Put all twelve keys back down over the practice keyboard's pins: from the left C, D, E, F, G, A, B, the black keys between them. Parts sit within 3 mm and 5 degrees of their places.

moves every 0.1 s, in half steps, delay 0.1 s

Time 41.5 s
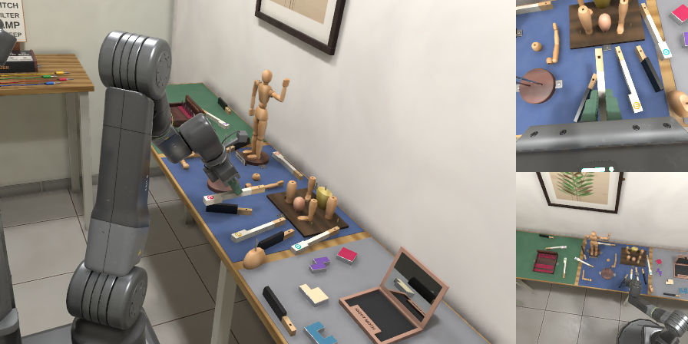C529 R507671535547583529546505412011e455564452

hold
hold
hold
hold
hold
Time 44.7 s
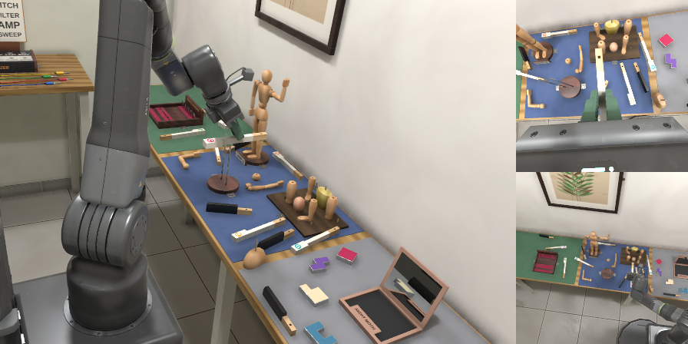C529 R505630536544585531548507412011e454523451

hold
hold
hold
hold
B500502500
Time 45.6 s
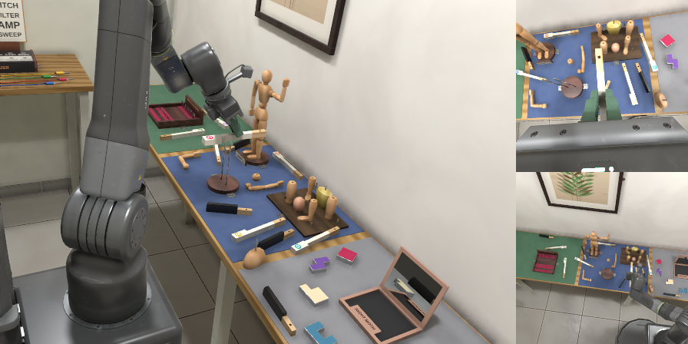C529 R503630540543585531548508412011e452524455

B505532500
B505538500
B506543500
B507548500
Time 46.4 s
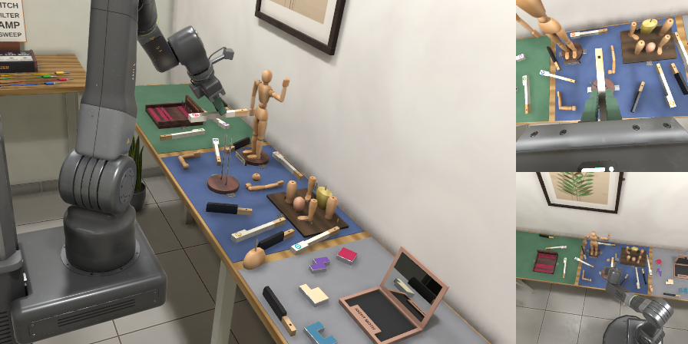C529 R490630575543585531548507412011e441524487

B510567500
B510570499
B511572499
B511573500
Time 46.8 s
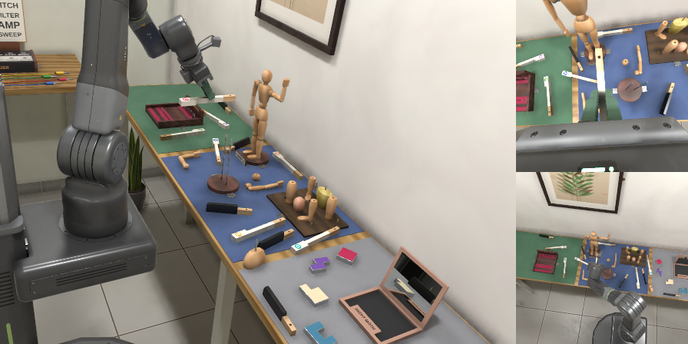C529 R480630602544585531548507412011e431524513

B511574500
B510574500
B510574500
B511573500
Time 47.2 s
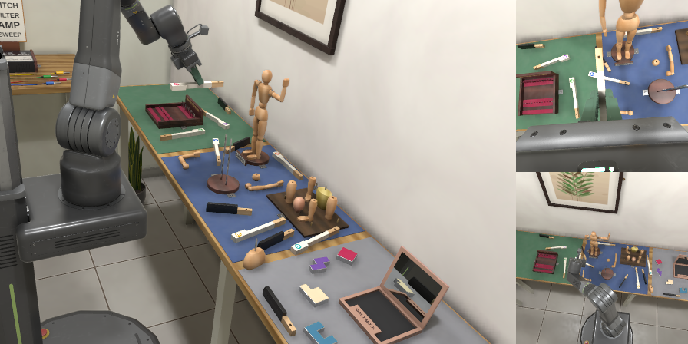C529 R467630636544585531548507412011e417524551

B511571500
B510569500
B509567500
B509564500
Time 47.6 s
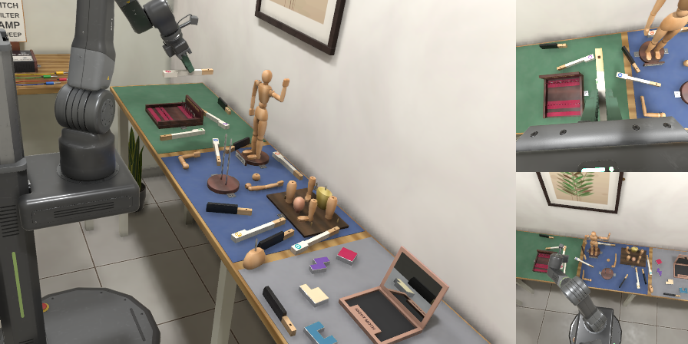C529 R457630664544585531548507412011e406524579

B509560500
B508556500
B508551500
B507546500
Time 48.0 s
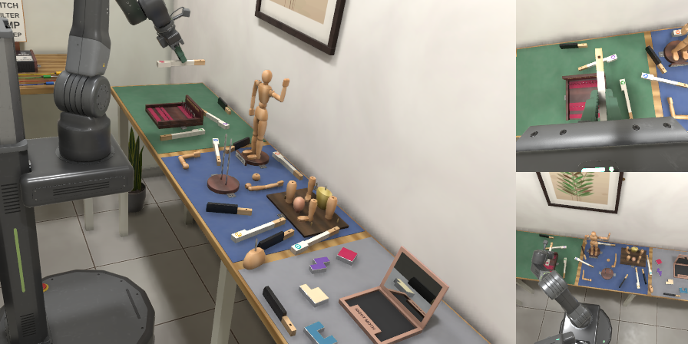C529 R448630687544585531548507412011e397524602

B506541500
B505536500
B504530500
B504524500
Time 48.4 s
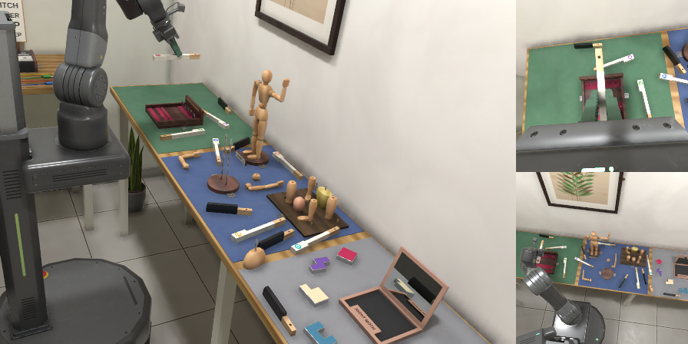C529 R442630702544585531548507412011e392524616

B503518499
B502511500
hold
hold
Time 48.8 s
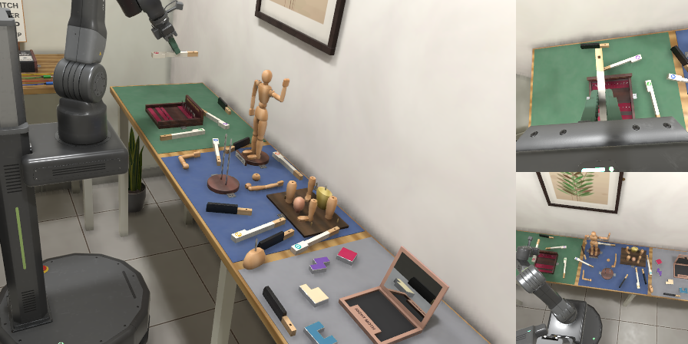C529 R441630707544585531548507412011e390524622

hold
hold
hold
R494520506497502498500
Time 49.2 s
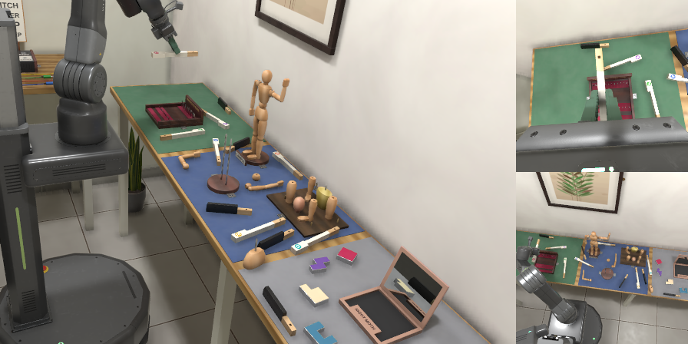C529 R441630707544585531548507412011e390524622

R488544511493504496500
R480568521490506494500
R477582526491504492500
R473588528
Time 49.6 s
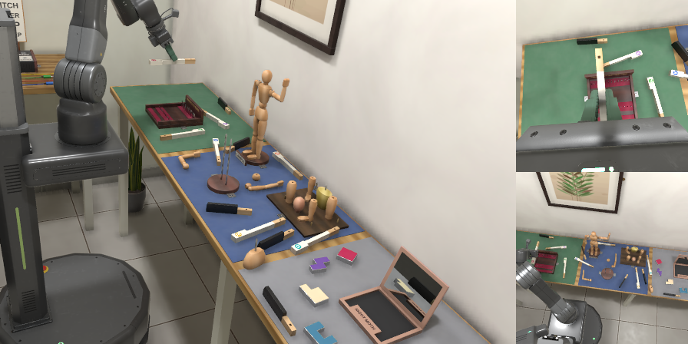C529 R437643711548584524545500411011e390528636

R474588526499500497500
R476588527
R477590528
R479590529501498503500
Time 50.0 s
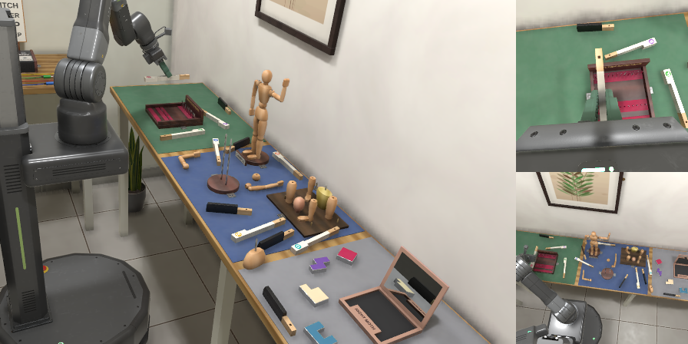C529 R432660717550584523544498410011e391535650

R479586527502498504500
R482572517502498504500
R487556509500498504500
R494534501501498503500
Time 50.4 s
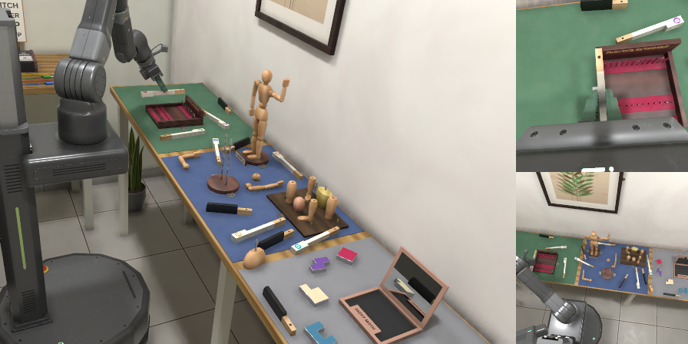C529 R428678722547585524546500411011e393548667

R498516499
hold
hold
hold
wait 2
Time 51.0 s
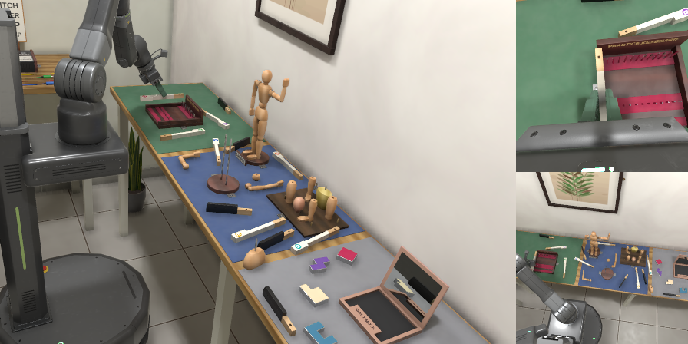C529 R428681722547585525546500411011e393550668

hold
R499496497
hold
R499498497
hold
R502500497
R512500489499500502500
R522502481
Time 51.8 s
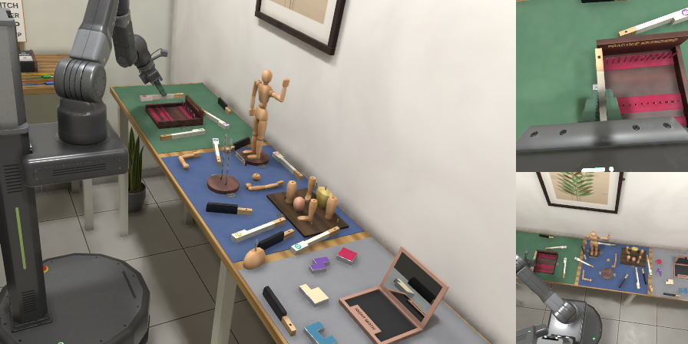C529 R428681722547585525546500411011e394549668

R518500486
hold
hold
hold
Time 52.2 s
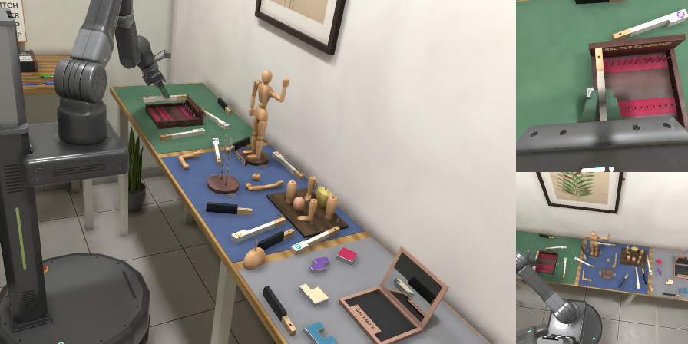C529 R431681720546585524546500411011e396549667

hold
R499502497
R499506497
R499508497
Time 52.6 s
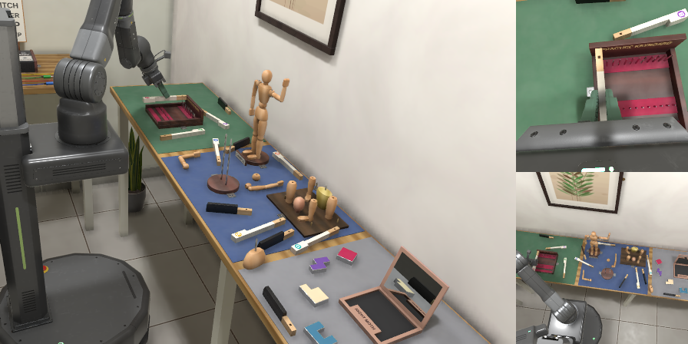C529 R431682720546585524546500411011e396550668

R499510497
R499510497
R499510497
R499510497
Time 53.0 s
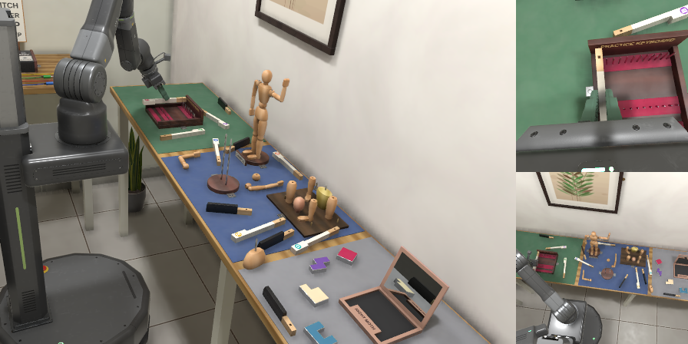C529 R431684720547585524546500411011e397551669

R499510497
R499510497
R499510497
R499510497
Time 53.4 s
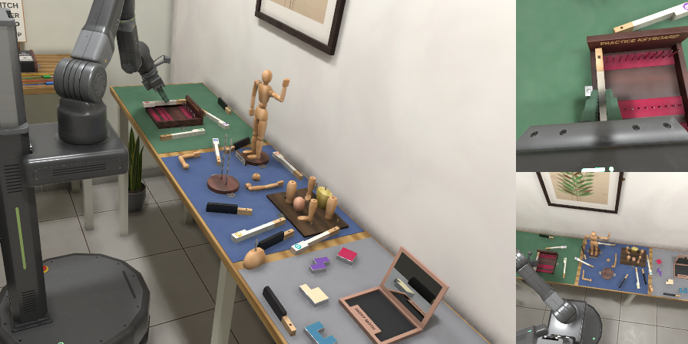C529 R431687720547585524546500411011e398553671

R499510497
R499510497
R499508497
hold
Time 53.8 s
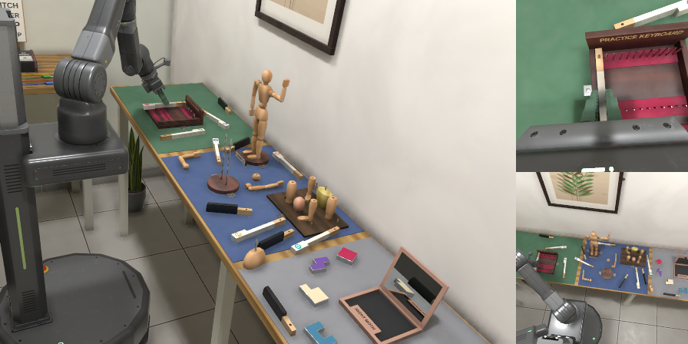C529 R431689720547585524546500411011e399554672

hold
R499498497500500500510
R499498497500500500505
hold
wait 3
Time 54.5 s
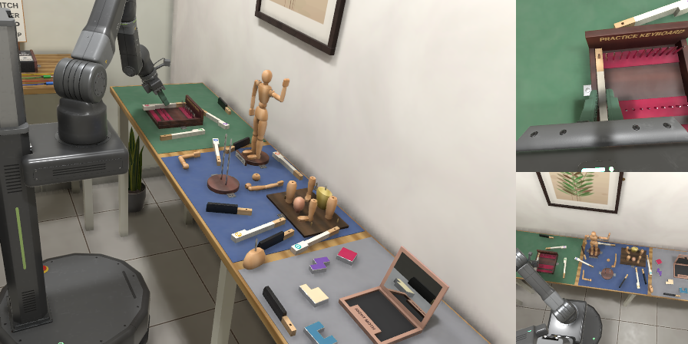C529 R431689719547585524546500411016e399555672

hold
hold
R501482498
R502464497
R513452487499500497500
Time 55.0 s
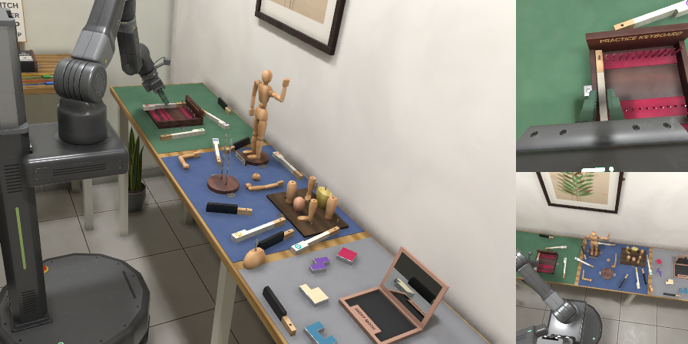C529 R431685719546585524546500411016e398552670

R527454472499502494512
R549460448500506493500
R566468428500508493500
R571474417499508494500
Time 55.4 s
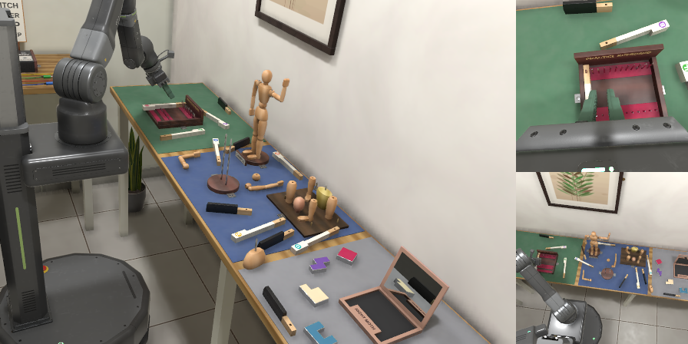C529 R441677710551583522543498410022e403545662

R567478412500508496500
R560480408503510499500
R555480405504512505500
R550478402505514508500
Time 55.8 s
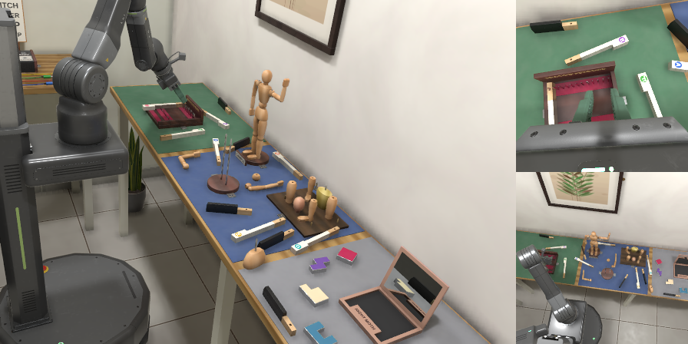C529 R454673691552583520536499407028e413539649

R544478400505516510500
R536478398508518514500
R532480397510518518500
R528482399511520521500
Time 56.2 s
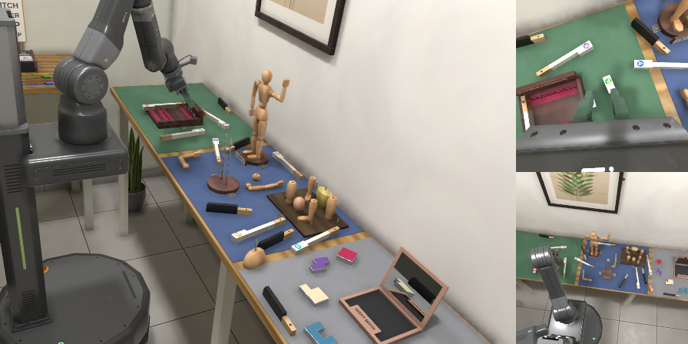C529 R462668670546587518524508403028e420532630

R524486406510522525500
R516490430509518523500
R511494453507514519500
R509496468508510517500
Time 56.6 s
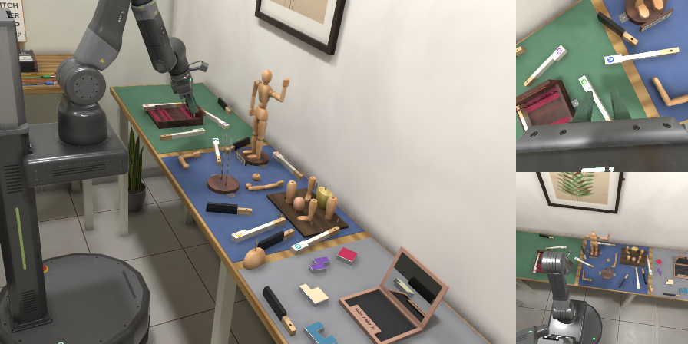C529 R466665654534592520510517402028e421528616

R511500464507512519500
R517500458508514524500
R522500457510516530500
R524500458512514534500
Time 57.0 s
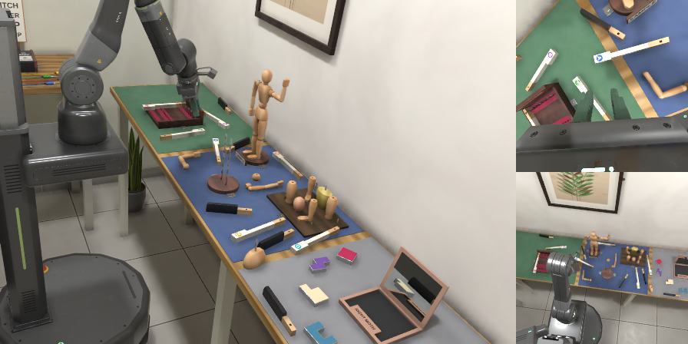C529 R469665646520595523496525403028e424528607

R526500467514512535500
R528498470511510535500
R533498471511510535500
R535498467511510535500
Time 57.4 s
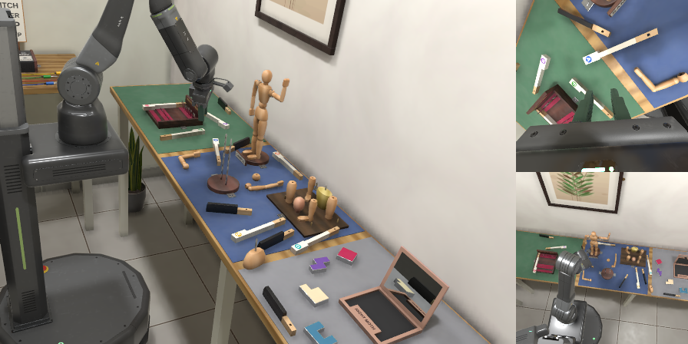C529 R476665639498595532481531407028e433532601

R537498464509510534500
R541496462509510534500
R543496458509510534500
R546498453508510536500
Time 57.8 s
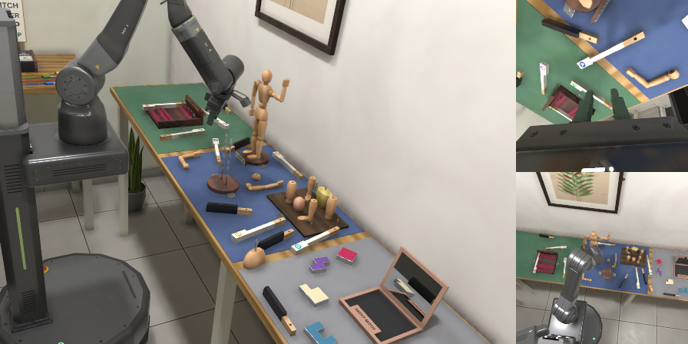C529 R485665631477589539466531411028e446539594

R551502449505512536500
R556504445504514535500
R563510441500514533500
R572518442496516528500
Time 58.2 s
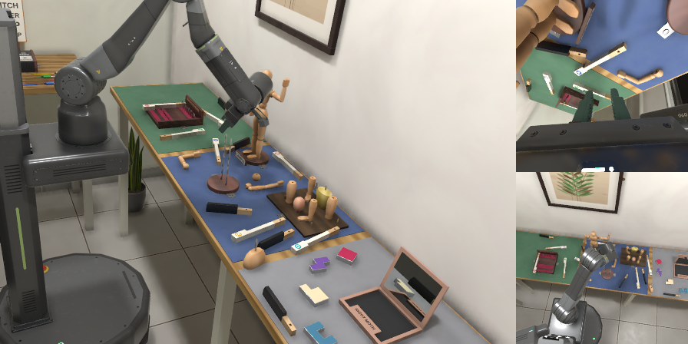C529 R497666619459579545451522416028e460551585

R582528448489520521500
R589536459484524511500
R591542475480526502500
R594542490479528492500
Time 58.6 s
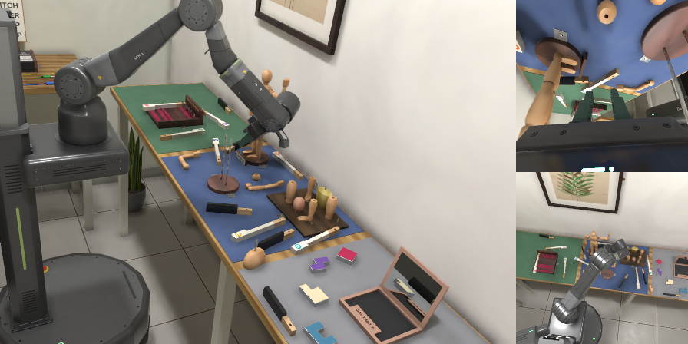C529 R516673610458579544435508424028e472566580

R594540505479528484500
R591534513481526478500
R587528519483526475500
R587522524484526473500
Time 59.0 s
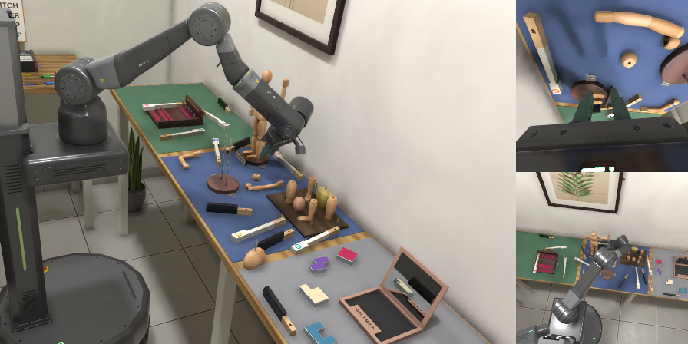C529 R536681611477589539422507437028e477572582

R585518527487526473500
R584514532489524472500
R573510530492522471500
R553510524493516477500
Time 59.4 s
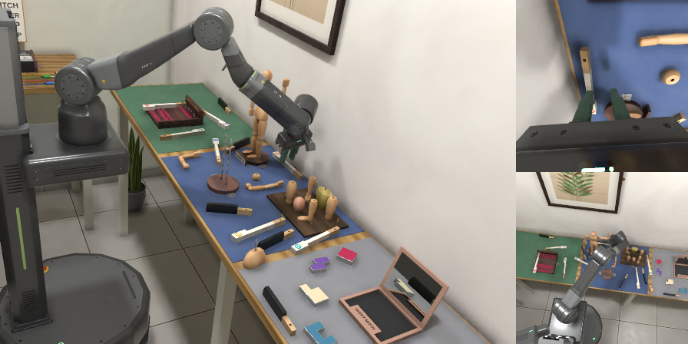C529 R554685616500594533415518451028e479576587

R531508515495510485500
hold
hold
R499496502501500498500
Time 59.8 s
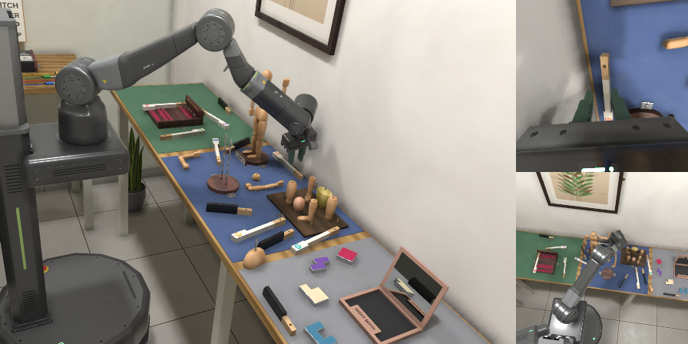C529 R558686618507595531414522454028e480577589

R499498502
hold
hold
hold
R495498504
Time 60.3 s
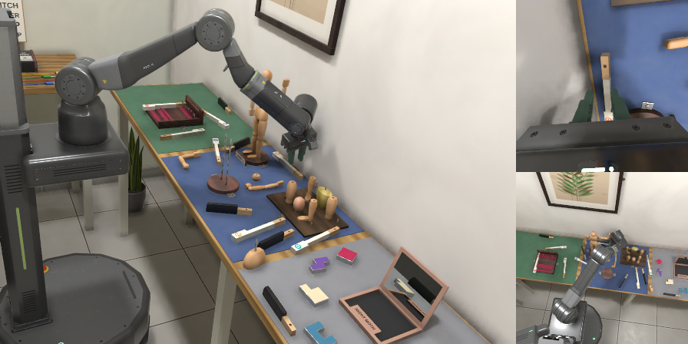C529 R558686618508595532414522454028e480577589

hold
hold
hold
R496514500
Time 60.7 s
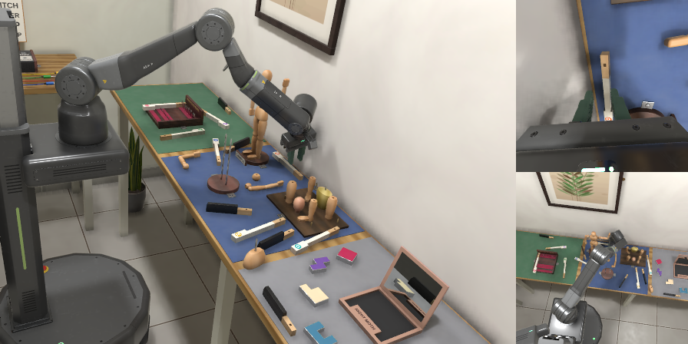C529 R558687619508595532414522454028e480576589

R497532498
R497538498
R498530499
R497520501
